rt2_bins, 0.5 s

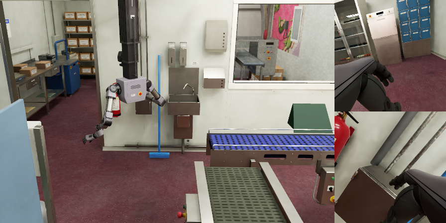R 511 -513 940, 33 -20 -92, 79 -47 38, 96, tips 15 -13 123, 26 106 124, 5 106 125, -11 40 66, -27 38 59. L 280 450 642, 52 8 -85, -33 -90 -29, 46, tips 15 -16 124, 23 -77 125, 5 -77 126, -14 -78 121, -35 -78 109. Base. Camera -2803 1688 2116, 74 -58 -33, -62 -79 0

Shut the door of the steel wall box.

1 128 128 128 128 128 128 0 128 128 128 128 128 128 128 128 128 128 128 128 128 128 128 128 128 128 128 128 128 132 128 128 128 128 128 128 128 128 128 128 128 128 128 128 128 128 128 128
